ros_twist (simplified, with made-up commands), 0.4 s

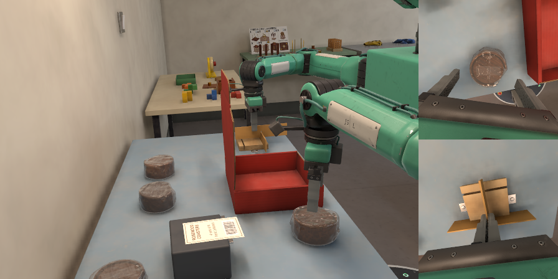R 454 -372 70, -1 0 -100, 2 -100 0, 2. L 411 232 105, 4 -2 -100, -39 -92 0, 110. Base. Camera 645 960 492, -2 -95 -32, -100 4 -6

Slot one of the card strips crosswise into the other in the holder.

right_twist: {linear: {x: -0.001, y: 0.000, z: -0.018}, angular: {x: 0.00, y: 0.00, z: 0.00}}
right_gripper: {position: 0.000}
left_twist: {linear: {x: 0.000, y: 0.000, z: 0.000}, angular: {x: 0.00, y: 0.00, z: 0.00}}
left_gripper: {position: 0.110}
cmd_vel: {linear: {x: 0.000, y: 0.000}, angular: {z: 0.000}}
